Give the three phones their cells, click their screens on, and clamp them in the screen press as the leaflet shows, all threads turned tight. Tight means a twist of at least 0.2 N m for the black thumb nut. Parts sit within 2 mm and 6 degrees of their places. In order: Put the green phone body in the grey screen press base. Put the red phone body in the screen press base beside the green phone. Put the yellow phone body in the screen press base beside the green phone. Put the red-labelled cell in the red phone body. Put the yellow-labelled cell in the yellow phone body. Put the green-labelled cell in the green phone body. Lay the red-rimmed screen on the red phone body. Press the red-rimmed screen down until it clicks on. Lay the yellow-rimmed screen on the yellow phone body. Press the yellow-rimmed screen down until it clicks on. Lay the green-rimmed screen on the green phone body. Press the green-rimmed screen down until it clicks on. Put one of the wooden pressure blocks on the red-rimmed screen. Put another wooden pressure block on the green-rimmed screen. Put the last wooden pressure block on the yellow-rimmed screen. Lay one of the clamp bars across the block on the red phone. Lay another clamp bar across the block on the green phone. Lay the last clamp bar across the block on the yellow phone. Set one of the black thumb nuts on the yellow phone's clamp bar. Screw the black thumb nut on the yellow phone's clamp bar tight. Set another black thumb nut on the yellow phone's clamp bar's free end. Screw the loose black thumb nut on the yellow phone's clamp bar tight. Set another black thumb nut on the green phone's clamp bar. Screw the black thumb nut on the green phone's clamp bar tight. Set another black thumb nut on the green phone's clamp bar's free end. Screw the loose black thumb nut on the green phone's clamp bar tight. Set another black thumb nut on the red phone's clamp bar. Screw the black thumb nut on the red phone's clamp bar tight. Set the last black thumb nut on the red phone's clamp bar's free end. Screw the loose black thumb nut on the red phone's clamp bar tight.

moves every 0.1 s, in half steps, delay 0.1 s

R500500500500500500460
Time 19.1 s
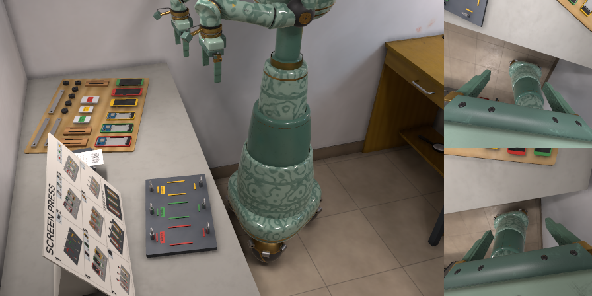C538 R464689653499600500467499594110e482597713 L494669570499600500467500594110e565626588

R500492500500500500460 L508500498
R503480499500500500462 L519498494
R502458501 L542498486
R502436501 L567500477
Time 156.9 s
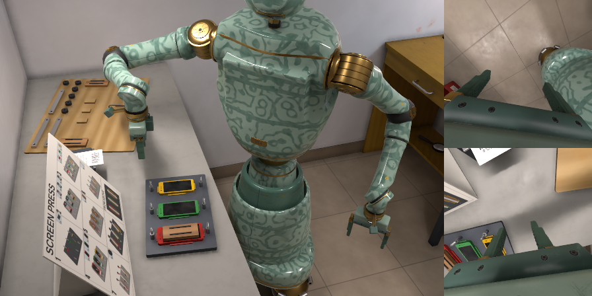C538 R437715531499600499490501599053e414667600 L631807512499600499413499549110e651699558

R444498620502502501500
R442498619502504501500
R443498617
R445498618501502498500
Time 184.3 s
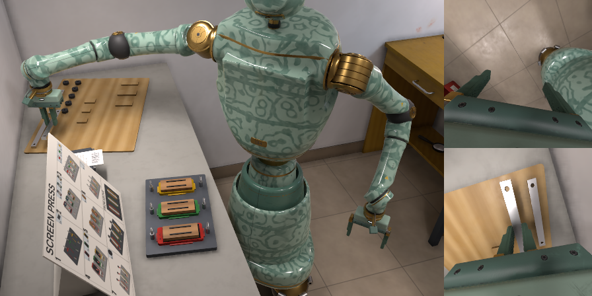C538 R352721575499600500400499502017e416664610 L631807512499600499413500549110e651699558

R590436449499522497500
R606454439499524497500
R611470435499526497500
R612482433499528497500
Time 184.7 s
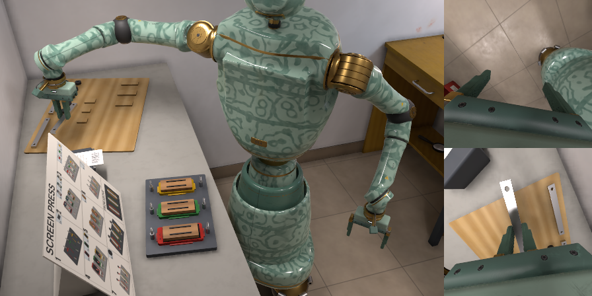C538 R374708562498600500402498521017e418652621 L631807512499600499413500549110e651699558

R612490433499530497500
R613496432499530497500
R612498429499532497500
R607500424499534497500
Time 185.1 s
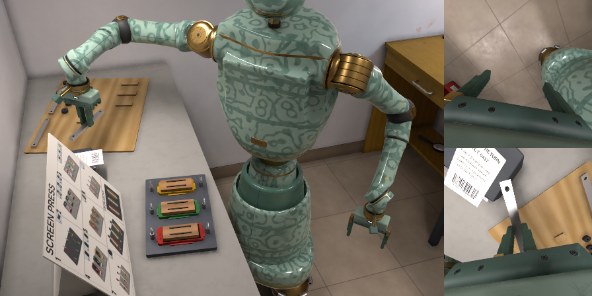C538 R394707550499600500408499539017e417654620 L631807512499600499413500549110e651699558

R605500420498534499500
R602500417498534499500
R597498414498534499500
R593498409498536499500
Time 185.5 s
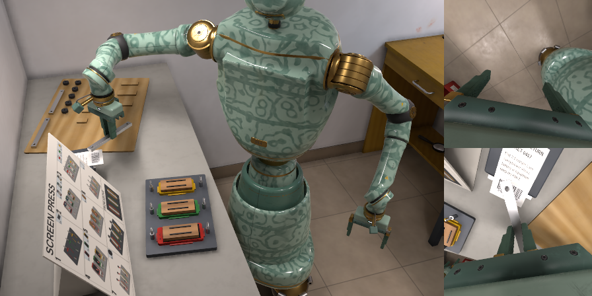C538 R416707533499600500421499561017e415664607 L631807512499600499413500549110e651699558

R589498407498536499500
R587498404498534499500
R583498402498534499500
R581500398498534499500
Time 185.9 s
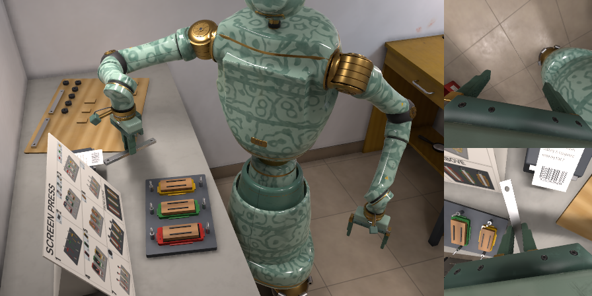C538 R437707510499600500441500581017e415669578 L631807512499600499413500549110e651699558

R577500396498534499500e533502381
R572500393497532501500e544502383
R568500391497530501500e552498387
R569502390498530499500e563496393
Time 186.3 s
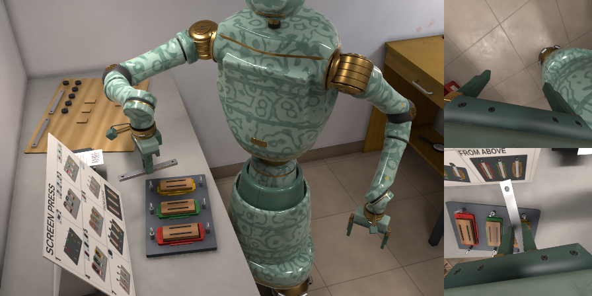C538 R453707488499600500461500592017e424668552 L631807512499600499413500549110e651699558

R567506389498528499500e573498399
R567512390498524499500e584502405
R565520394497522501500e591506413
R558532406496520500500
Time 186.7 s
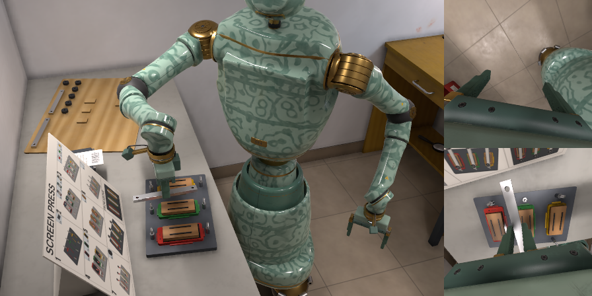C538 R468710465498600500478499598017e442668531 L631807512499600499413500549110e651699558

R546544425496516500500
R525544454498510499500
R510536482
R499522497498502499500
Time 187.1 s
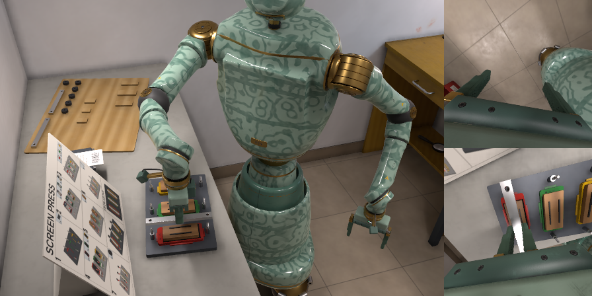C538 R474717454498600500486500599017e454670524 L631807512499600499413499549110e652699558

hold
hold
hold
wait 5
R500506500
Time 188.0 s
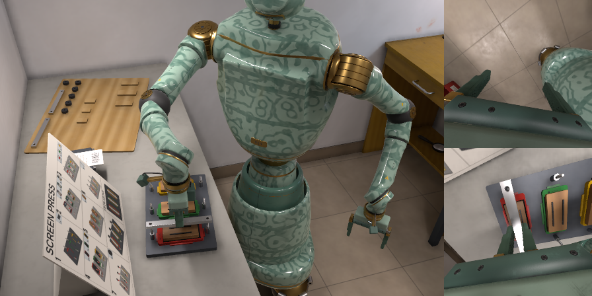C538 R474719454498600499486501599017e455671524 L631807512499600499413499549110e652699558

R500512500
R502514501
R502514501
R500514500
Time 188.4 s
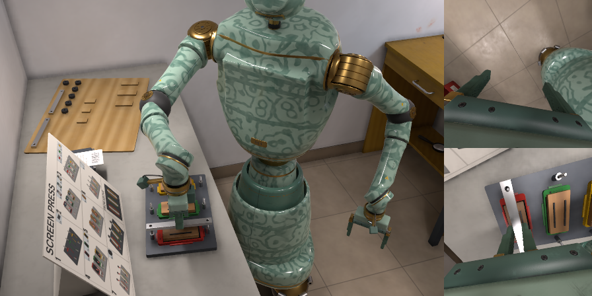C538 R474722454498600499487500599017e455673524 L631807512499600499413499549110e651699558

R500512500
hold
hold
hold
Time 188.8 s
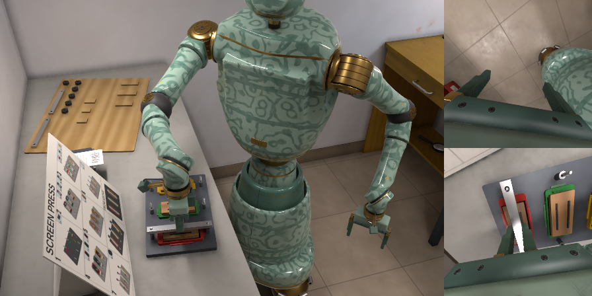C538 R474724454498600499486501599017e456674524 L631807512499600499413499549110e652699558

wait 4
R500504500
R500510500
R500512500
R499510502
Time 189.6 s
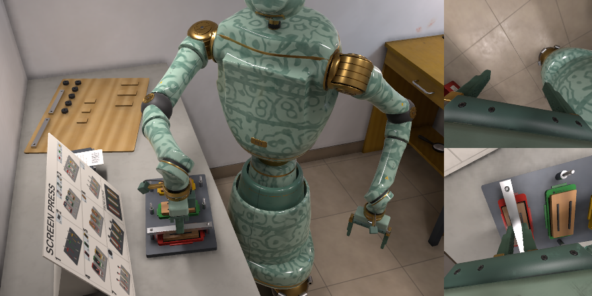C538 R474726454498600499486500599017e456674524 L631807512499600499413499549110e651699558

hold
hold
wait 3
R500502500500500500510
R500502500500500500507
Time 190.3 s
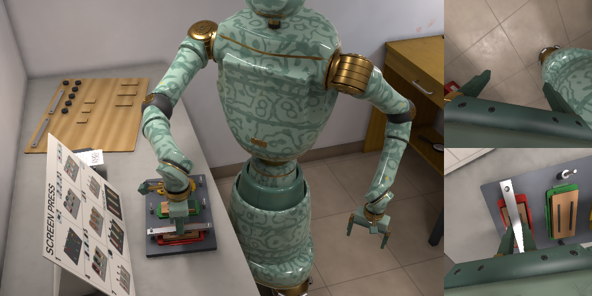C538 R474726454499600499487501599017e456675524 L631807512499600499413499549110e651699558

hold
hold
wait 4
R502484501
R499470502499500502503
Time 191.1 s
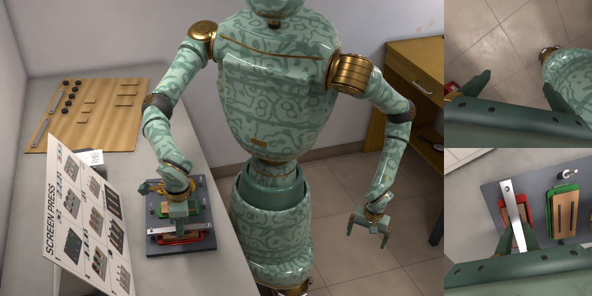C538 R474727454499600499487501599024e456675524 L631807512499600499413499549110e652699558

R492464510
R485470524
R467476548501496498500
R452484572501492498500
